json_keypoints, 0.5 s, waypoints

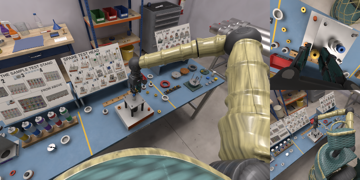R 705 -197 210, 0 -1 -100, -35 94 -1, 34. Head -16 48. Camera 126 -23 885, 64 -19 -74, -28 -96 0
{"arm": {"points": [704.6, -196.0, 330.0, 714.5, -222.2, 210.3, 695.4, -171.5, 209.8]}, "head": [-0.284, 0.837]}

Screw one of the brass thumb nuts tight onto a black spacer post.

{"arm": {"points": [704.5, -196.4, 329.6, 713.6, -211.1, 209.7, 696.2, -182.9, 209.5]}}
